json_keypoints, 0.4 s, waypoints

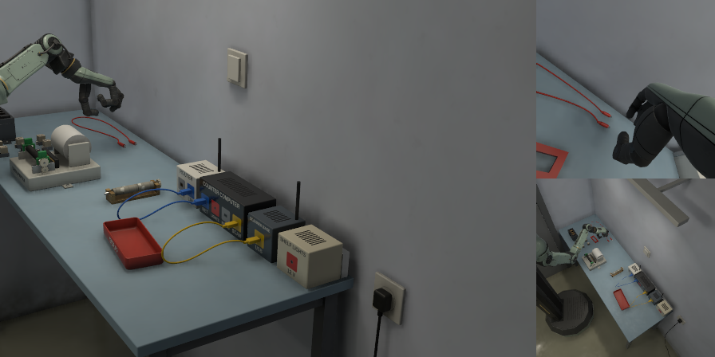R 532 518 110, 19 -9 -98, 94 32 15, 19, tips 22 30 129, 23 83 131, 8 52 90, -14 48 79. Base. Camera 656 -1664 747, 16 92 -36, 99 -16 4
{"arm": {"points": [509.6, 528.6, 227.8, 514.0, 511.5, 107.6, 550.1, 523.6, 113.3], "thumb": [22.2, 30.0, 128.8], "index": [22.9, 83.2, 130.6], "middle": [8.0, 52.1, 89.7], "ring": [-13.6, 48.2, 79.5]}, "base": [0.0, 0.0, 0.000]}

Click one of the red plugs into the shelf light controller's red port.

{"arm": {"points": [514.4, 556.7, 196.8, 542.3, 517.0, 85.3, 571.0, 542.2, 90.1], "thumb": [22.2, 30.2, 128.8], "index": [22.9, 82.8, 130.5], "middle": [8.0, 52.1, 89.4], "ring": [-13.6, 48.9, 79.1]}}
